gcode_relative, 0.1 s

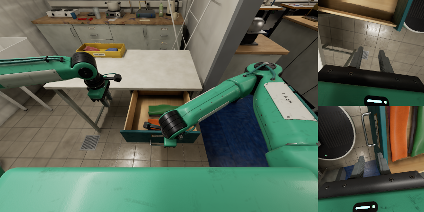R 333 -43 876, 18 0 -98, 98 -1 18, 32. L 482 256 975, 8 1 -100, -100 1 -8, 37. Base. Head 0 52. Camera 130 1 1384, 62 0 -79, 0 -100 0

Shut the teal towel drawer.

T1 G91 G1 X-3.8 Y5.1 Z-12.0 A-0.1 B-2.6 C0.0 S31.8
